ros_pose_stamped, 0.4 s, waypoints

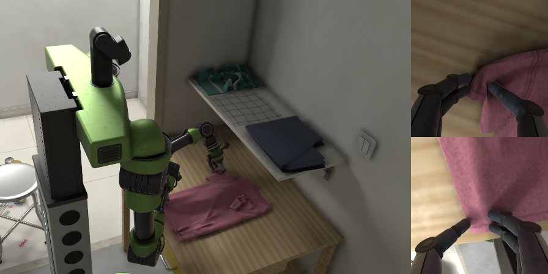R 309 151 771, 0 0 -100, -11 -99 0, 28, tips 0 -23 146, 12 22 147, -12 22 147. L 640 242 772, 28 10 -96, 18 -98 -5, 28, tips 0 23 145, 12 -22 147, -12 -22 146. Base. Camera -272 -1109 2104, 42 70 -58, 89 -45 10
right_pose: {position: {x: 0.3087, y: 0.1511, z: 0.7714}, orientation: {x: -0.999, y: 0.054, z: -0.001, w: 0.002}}
right_gripper: {position: 0.0275}
right_thumb: {thumb_x: 0.0000, thumb_y: -0.0229, thumb_z: 0.1455}
right_index: {index_x: 0.0115, index_y: 0.0216, index_z: 0.1466}
right_middle: {middle_x: -0.0115, middle_y: 0.0218, middle_z: 0.1465}
left_pose: {position: {x: 0.6402, y: 0.2416, z: 0.7716}, orientation: {x: -0.985, y: -0.086, z: -0.144, w: 0.039}}
left_gripper: {position: 0.0275}
left_thumb: {thumb_x: 0.0000, thumb_y: 0.0229, thumb_z: 0.1454}
left_index: {index_x: 0.0115, index_y: -0.0217, index_z: 0.1466}
left_middle: {middle_x: -0.0115, middle_y: -0.0217, middle_z: 0.1464}
base: {forward: 0.0000, left: 0.0000, turn_left: 0.000}

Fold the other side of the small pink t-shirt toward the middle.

right_pose: {position: {x: 0.3085, y: 0.1527, z: 0.7669}, orientation: {x: -0.999, y: 0.054, z: -0.001, w: 0.003}}
right_thumb: {thumb_x: 0.0000, thumb_y: -0.0222, thumb_z: 0.1454}
right_index: {index_x: 0.0115, index_y: 0.0211, index_z: 0.1465}
right_middle: {middle_x: -0.0115, middle_y: 0.0213, middle_z: 0.1465}
left_pose: {position: {x: 0.6407, y: 0.2410, z: 0.7678}, orientation: {x: -0.986, y: -0.085, z: -0.135, w: 0.040}}
left_thumb: {thumb_x: 0.0000, thumb_y: 0.0230, thumb_z: 0.1454}
left_index: {index_x: 0.0115, index_y: -0.0212, index_z: 0.1465}
left_middle: {middle_x: -0.0115, middle_y: -0.0215, middle_z: 0.1464}
base: {forward: -0.0002, left: -0.0001, turn_left: 0.000}
